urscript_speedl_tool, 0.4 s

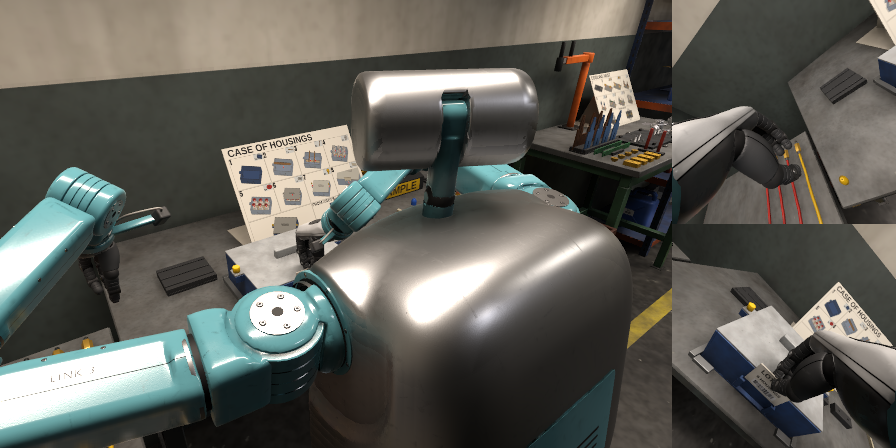R -55 496 745, -6 99 9, -63 -10 77, 0, tips 16 40 124, 21 53 125, 4 52 125. L -374 411 553, 1 100 0, 72 -1 -69, 26, tips 15 -26 124, 21 -67 125, 4 -67 125. Base. Camera 1463, 0 47 88, 100 0 0

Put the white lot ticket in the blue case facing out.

speedl(in_tool([0.000, -0.001, 0.010, -0.03, -0.01, 0.00]), a=5) # right
rq_move(255) # right
set_thumb([0.000, 0.000, 0.000]) # right
set_index([0.000, 0.000, 0.000]) # right
set_middle([0.000, 0.000, 0.000]) # right
speedl(in_tool([0.000, 0.000, 0.000, 0.00, 0.00, 0.00]), a=5) # left
rq_move(186) # left
set_thumb([0.000, 0.000, 0.000]) # left
set_index([0.000, 0.000, 0.000]) # left
set_middle([0.000, 0.000, 0.000]) # left
set_base([0.000, 0.000, 0.000])
